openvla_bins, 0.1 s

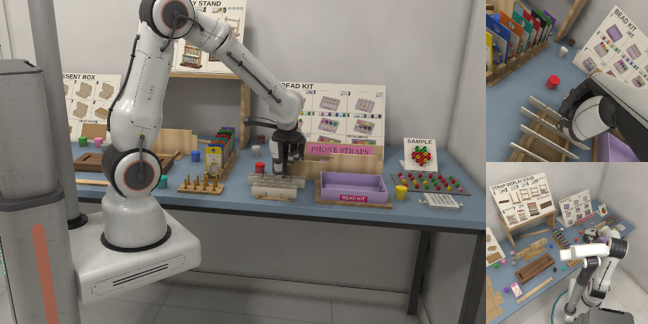R 117 40 1406, -1 94 34, 15 -33 93, 9, tips 21 51 177, 33 81 178, 9 82 178, -14 57 94, -31 55 85. Base. Camera 543, 1 -94 -34

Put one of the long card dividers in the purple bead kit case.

128 128 128 128 128 128 19 128 128 128 128 128 128 128 128 128 128 128 128 128 128 128 128 128 128
